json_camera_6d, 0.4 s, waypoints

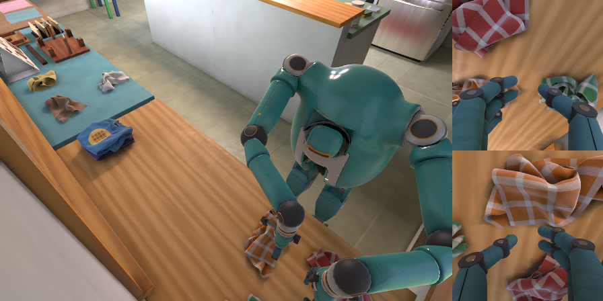R 183 330 908, 2 67 74, 53 -64 56, 30, tips 0 -24 145, 12 23 147, -12 23 147. L 232 395 751, -12 57 82, -41 72 -56, 30, tips 0 24 145, 12 -23 147, -12 -23 147. Base. Camera 1761, 0 -67 -74
{"right": {"position": [0.183, 0.330, 0.908], "rotation": [-0.845, -0.384, 0.374, 0.535, -0.636, 0.557], "gripper": 0.030, "thumb": [0.000, -0.024, 0.145], "index": [0.012, 0.023, 0.147], "middle": [-0.012, 0.023, 0.147]}, "left": {"position": [0.232, 0.395, 0.751], "rotation": [0.905, 0.401, -0.143, -0.408, 0.721, -0.560], "gripper": 0.030, "thumb": [0.000, 0.024, 0.145], "index": [0.012, -0.023, 0.147], "middle": [-0.012, -0.023, 0.147]}, "base": [0.000, 0.000, 0.000]}

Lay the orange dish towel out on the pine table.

{"right": {"position": [0.189, 0.345, 0.915], "rotation": [-0.840, -0.392, 0.375, 0.542, -0.624, 0.562], "gripper": 0.030, "thumb": [0.000, -0.024, 0.146], "index": [0.012, 0.023, 0.147], "middle": [-0.012, 0.023, 0.147]}, "left": {"position": [0.233, 0.398, 0.754], "rotation": [0.919, 0.375, -0.124, -0.376, 0.734, -0.566], "gripper": 0.030, "thumb": [0.000, 0.024, 0.146], "index": [0.012, -0.023, 0.147], "middle": [-0.012, -0.023, 0.146]}, "base": [0.000, 0.000, 0.000]}
